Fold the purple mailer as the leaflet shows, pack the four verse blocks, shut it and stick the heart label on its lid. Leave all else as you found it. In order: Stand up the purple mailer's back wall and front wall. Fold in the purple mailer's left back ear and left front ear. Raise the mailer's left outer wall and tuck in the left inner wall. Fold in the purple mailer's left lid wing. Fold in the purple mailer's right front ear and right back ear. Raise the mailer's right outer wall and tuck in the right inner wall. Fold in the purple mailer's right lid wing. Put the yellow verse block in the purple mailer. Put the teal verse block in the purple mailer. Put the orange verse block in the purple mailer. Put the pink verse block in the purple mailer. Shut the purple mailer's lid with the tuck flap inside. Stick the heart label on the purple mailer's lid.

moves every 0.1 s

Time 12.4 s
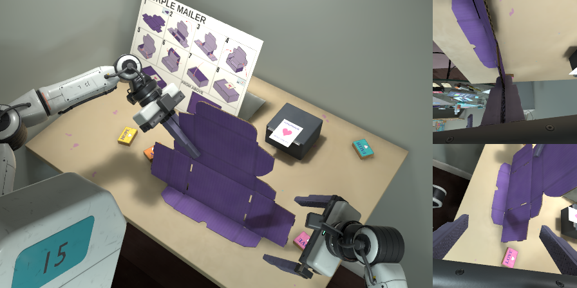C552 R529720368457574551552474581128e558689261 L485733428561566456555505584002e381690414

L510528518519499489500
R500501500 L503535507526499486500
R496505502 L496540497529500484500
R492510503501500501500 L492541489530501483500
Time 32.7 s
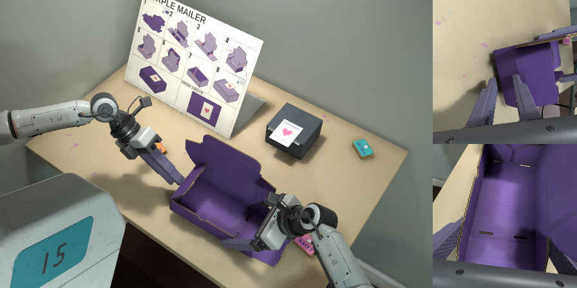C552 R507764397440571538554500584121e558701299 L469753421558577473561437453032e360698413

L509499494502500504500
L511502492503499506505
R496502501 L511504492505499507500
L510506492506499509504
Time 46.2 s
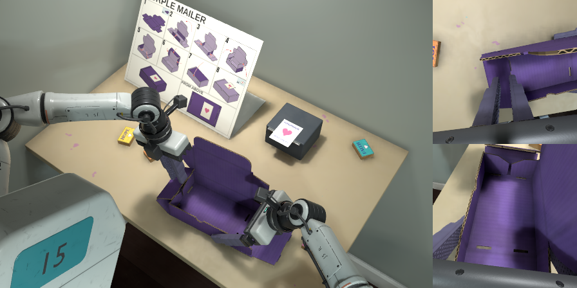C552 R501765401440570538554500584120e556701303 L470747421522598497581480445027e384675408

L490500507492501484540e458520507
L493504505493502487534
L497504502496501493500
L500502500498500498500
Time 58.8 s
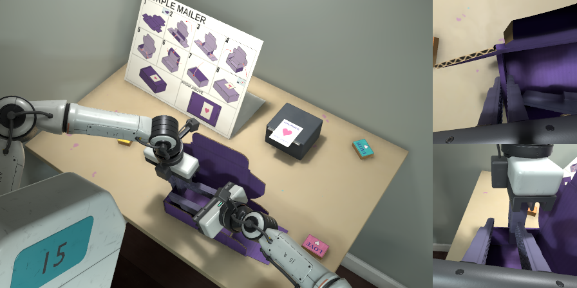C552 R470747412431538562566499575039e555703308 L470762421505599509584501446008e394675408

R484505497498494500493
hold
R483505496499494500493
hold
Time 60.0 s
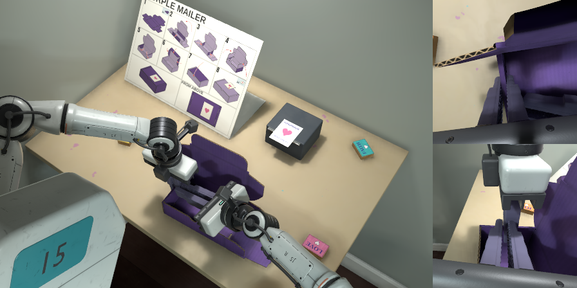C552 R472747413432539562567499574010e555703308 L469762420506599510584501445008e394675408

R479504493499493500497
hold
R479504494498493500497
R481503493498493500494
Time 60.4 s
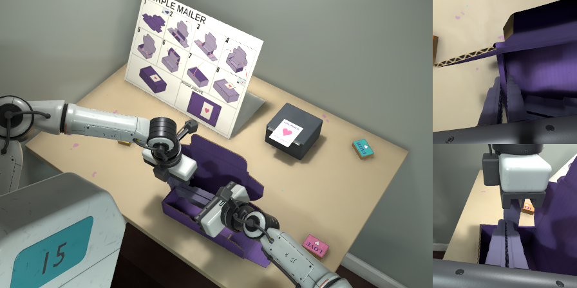C552 R472747412432539562567499575000e555703308 L469762420506599510583501445008e393675408

R485500491
R495496488
R499493486
R509494491
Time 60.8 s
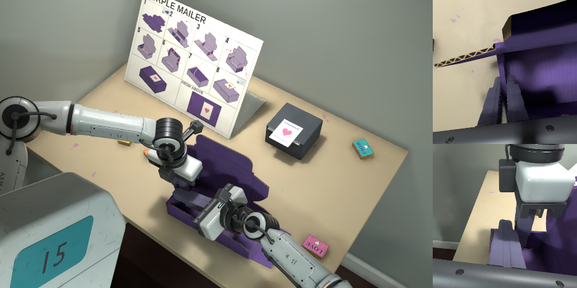C552 R470746408429539558563500577000e556703306 L472762419504599510584502446008e397675407

R507496494
R503499497
R501500499
hold
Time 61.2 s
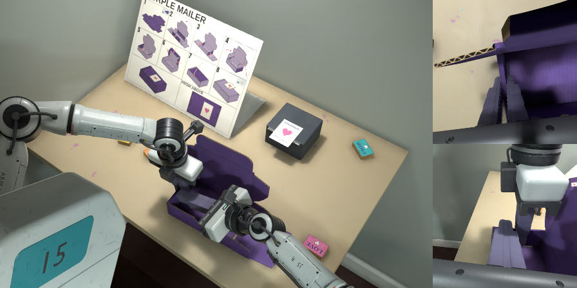C552 R472745406428539557562500578000e557703304 L472762419505599510584502446008e397675407

hold
R499501501 L499500500500500501506
R494504503
R488507506
R487508508 L500501501
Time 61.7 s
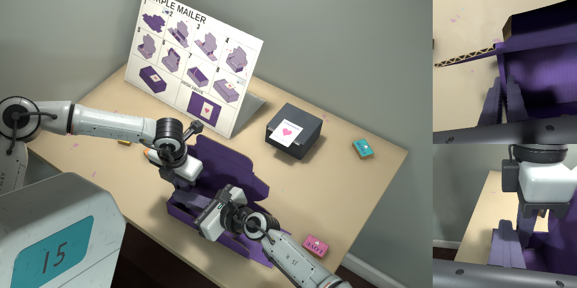C552 R468747408428539557562500578000e555704306 L472762419504599510584502446008e397675407

R488508508
R492507506
R496506503
R499506501 L500502500
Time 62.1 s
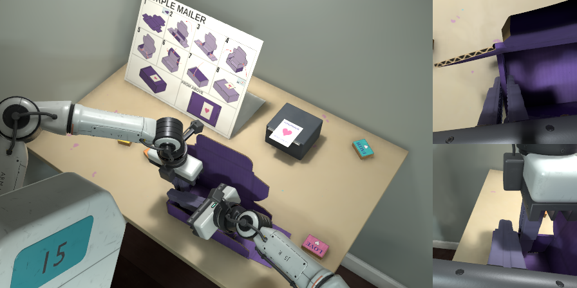C552 R466750410428539557562500578000e554705310 L472762419505599510584501446008e397675407

R499507500 L500504500
R499509500 L499506500
R500512500 L499507500
R500513500499500500500 L499509500
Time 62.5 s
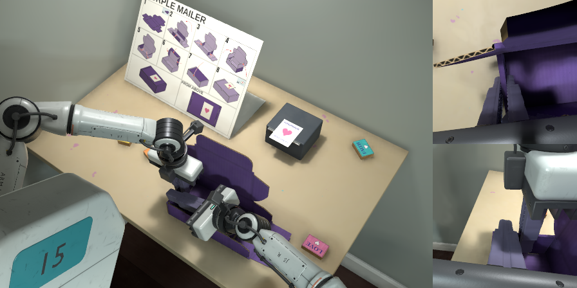C552 R465751411428538558563499578000e554707311 L472762419505599510584501446008e397675407

R500514500
R501514499 L499509500
hold
hold
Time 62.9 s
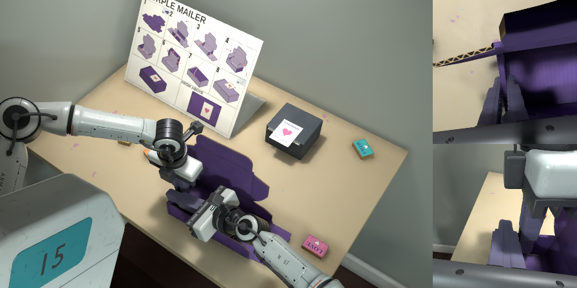C552 R465751411428536559563499578000e554709311 L472762419505599510584501446008e397675407

hold
R502508498
R502503498
R503499497
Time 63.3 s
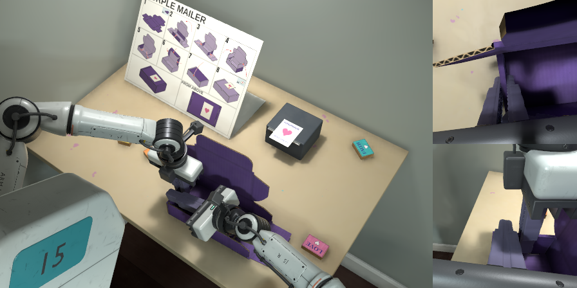C552 R465751411428537558563500578000e554708311 L472762419505599510584501446008e397675407

R504498497
R504501499
R502506500
R501509501
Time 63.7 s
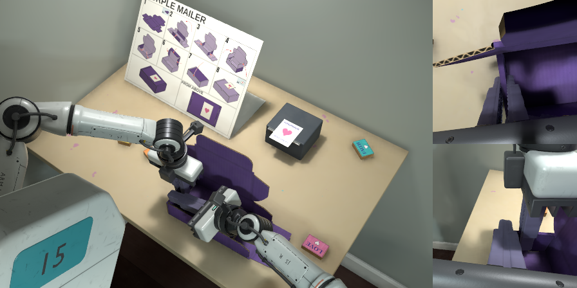C552 R466751410428538558563500578000e554707310 L472763419505599510584501446008e397675407

R500512501
R499514501
R498512501
R496505502
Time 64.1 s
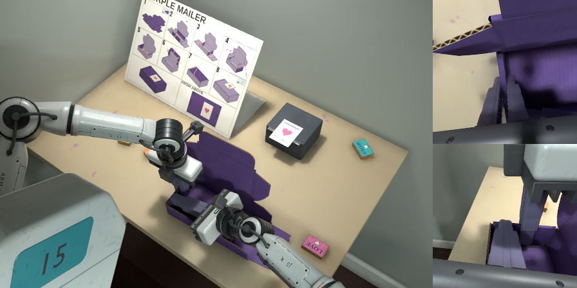C552 R467754410428539558563500578000e554709309 L472763420505599510584501445009e397675407

hold
hold
R497496501 L500507499
R498489500 L500506500501499502500
R498487502
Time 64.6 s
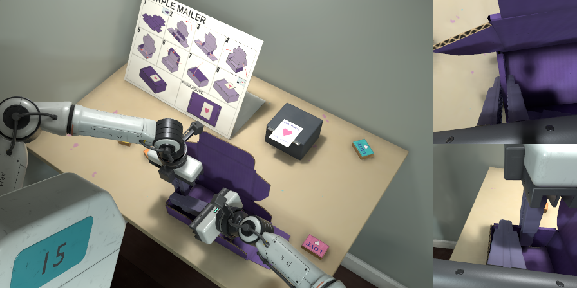C552 R467752409428539558562500578000e554708309 L472763420505599510584502445009e397675407

R497489502
R498495502
R498500502
R499505502
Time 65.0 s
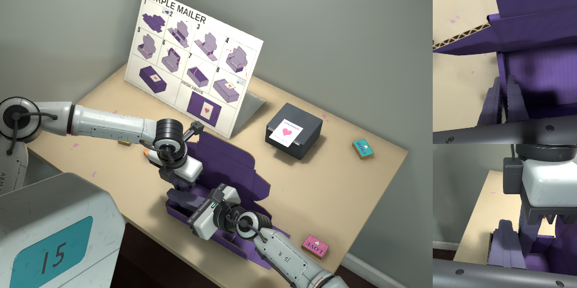C552 R465749410428539558562500578000e554705310 L472763420504599510584502445009e397675407

R500508501
R501508500 L500507500
R501510500
R501513500 L500508500500499501500
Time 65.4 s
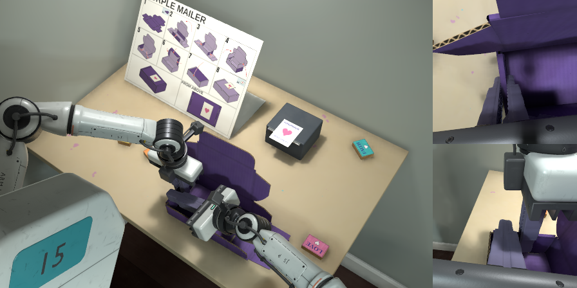C552 R465750411428538558563499578000e554708310 L472763420504599510584502445009e397675407

R501515499 L500509500
R502516499
R502517499
hold
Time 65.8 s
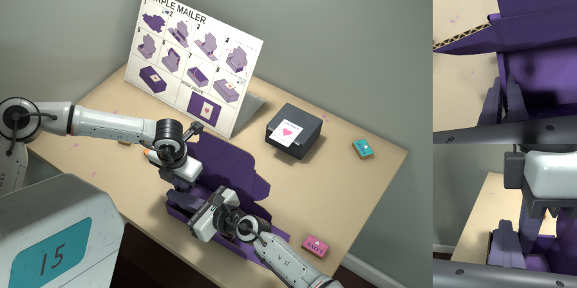C552 R465751411428536559563499578000e554710310 L472763420505599510584502445009e397675407

hold
hold
R504516496
R505516495
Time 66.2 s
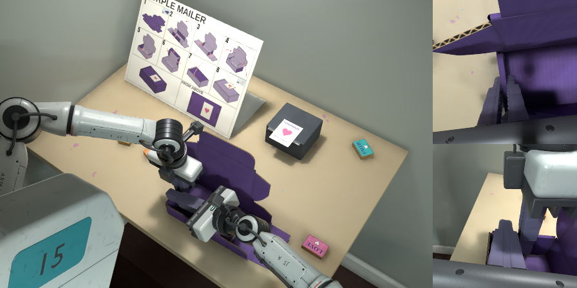C552 R465751411427535559563498578000e554711310 L472763420505599510584502445009e397675407

hold
hold
R505516496 L499509500
hold
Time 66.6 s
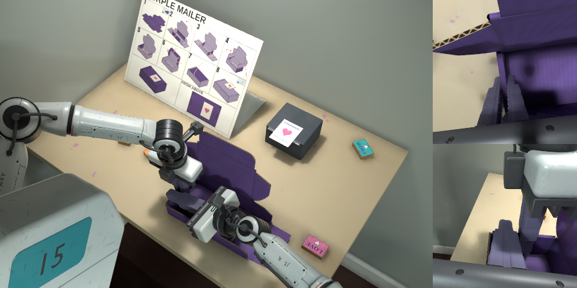C552 R465751411427535559563498578000e554711310 L472763419505599510584502445009e397675407

hold
R503512497 L499507500500499502500
R501507498 L499506500
R500503498 L499505500
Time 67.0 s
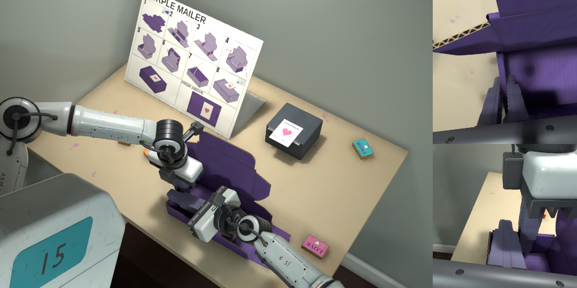C552 R465751411428537559563499578000e554710310 L472763419505599511584502445009e397675407

R500499499 L499505500500499502500
R500499500
hold
R501503500
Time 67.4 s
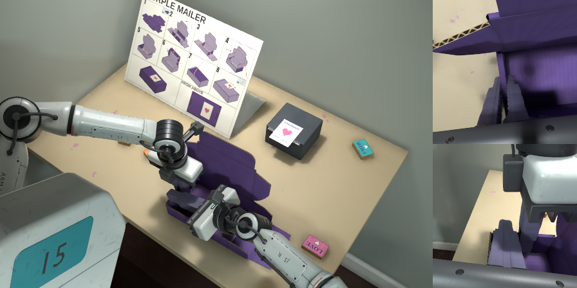C552 R465750410428539558563500578000e554707310 L472763419505599511584502446009e397675407

R502506500
R502508499 L499506500
R502512498 L499507500
R502514498 L499508500
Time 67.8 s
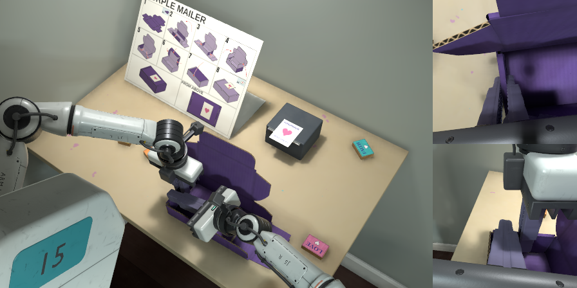C552 R465751410428537559563499578000e554708310 L472763419505599511584502446009e397675407

R503516498 L499509500e506499498
R504518498e500499500
R504519498e498497503
Re499497502
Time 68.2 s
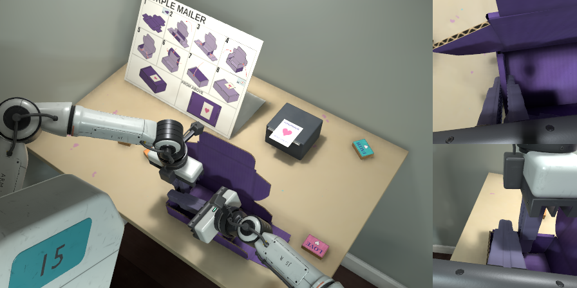C552 R466751410427535559563498578000e554710310 L472763419505599511584502446009e398675407

hold
hold
hold
R501512498
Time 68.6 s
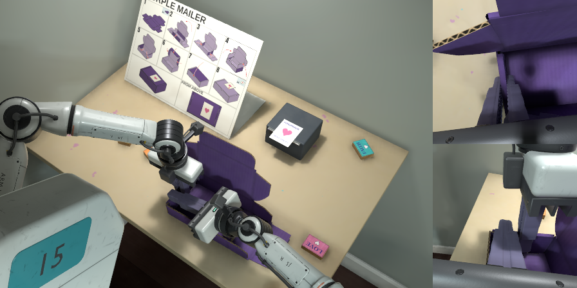C552 R466751410427535559563499578000e554710309 L472763419505599511584502446009e398674407

R500505499
R501497498
R506490496
R522488486497499496500
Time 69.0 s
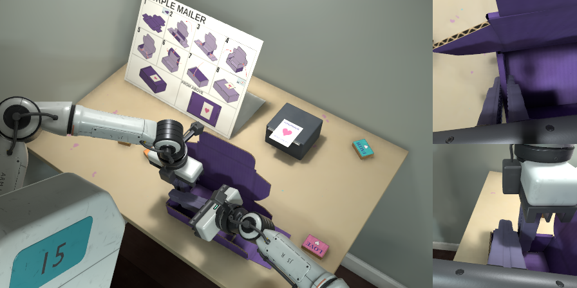C552 R468748408428539557562500578000e554705309 L472763419505599511584502446009e398674407

R537493474495497494514
R544496469495497493500
R545499469495496493527
R545500470494496493500
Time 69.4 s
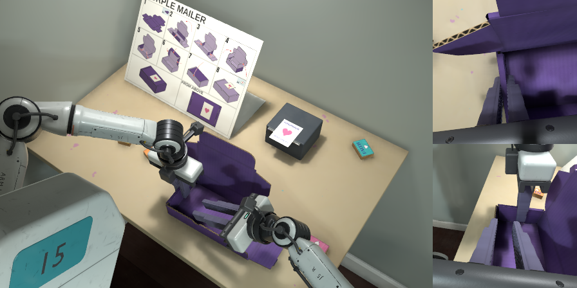C552 R487746395430550551559499581027e559699293 L472763419505599511584502446009e398674407

R545501472494496493525
R540503476495497494500
R535506481496498494533
R531508486496498494500e500495488
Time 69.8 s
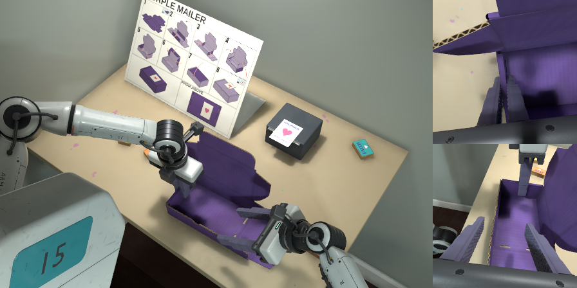C552 R503747385434560545556499583081e561698282 L472763419505599511584502446009e397674407

R529509489496499495538
R529510491496500495500
R531513493496500495526
R532521498497500495500
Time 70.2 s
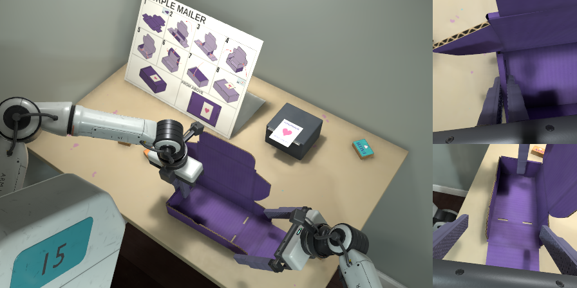C552 R517752381438567541555500583128e561697279 L472763419505599511584502446009e397675407

R532528503497500495500
R523528505
R512523504499500498500
R505513503
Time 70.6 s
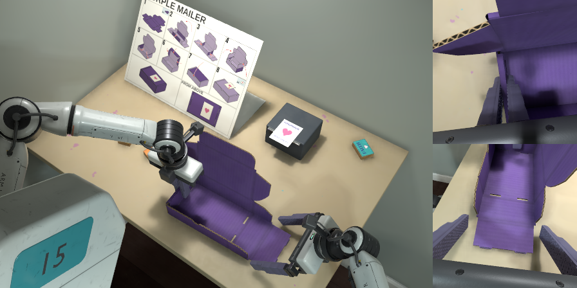C552 R525763382441570539555500583128e562701282 L472763419505599511584502446009e397675407

hold
R500501501
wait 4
R501501501
hold
R500501501
hold
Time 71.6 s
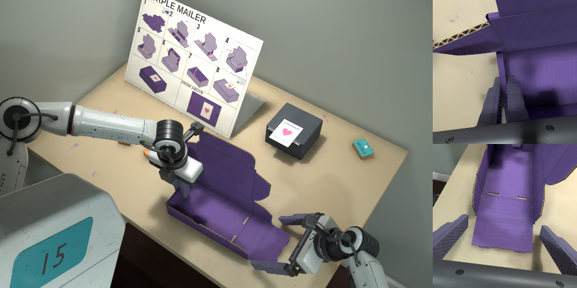C552 R525763383441571540555499583128e562701282 L472763419505599511584502446009e397675407

R500501501
R494502505 L499508500
R484504512e498496512 L499506500
R475505518e496494520 L499505500
